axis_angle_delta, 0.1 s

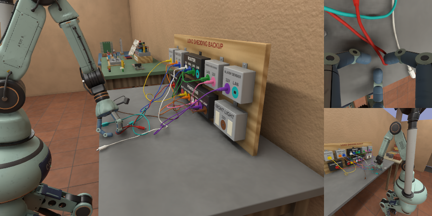R 322 -33 7, 24 -44 -86, -57 -79 25, 25, tips 0 -22 133, 18 9 132, -17 10 132. Base. Camera 319 -869 424, 22 91 -35, 97 -25 -4

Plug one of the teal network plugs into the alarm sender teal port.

position: 0.0 -0.1 0.0; gripper: 3.0; thumb: 0.0 -0.1 0.0; index: 0.4 0.4 0.1; middle: -0.1 0.1 0.0
base: 0.0 0.0 0.0
